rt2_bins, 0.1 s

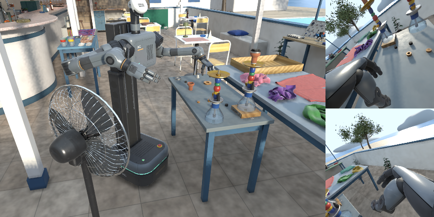R 477 -373 1110, 34 74 -58, 91 -42 -1, 46, tips 17 15 123, 26 78 125, 6 78 124, -13 40 67. L 376 529 849, 5 -3 -100, -99 11 -5, 62, tips 17 -4 124, 27 -81 125, 6 -83 124, -13 -40 67. Base. Camera 1142 -1258 1492, -51 73 -45, 83 56 -1

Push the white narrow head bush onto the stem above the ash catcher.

0 128 128 128 128 128 128 131 128 128 128 128 128 128 128 128 128 128 128 128 117 144 123 128 129 137 126 128 125 128 128 128 128 128 131 128 128 128 128 128 128 128
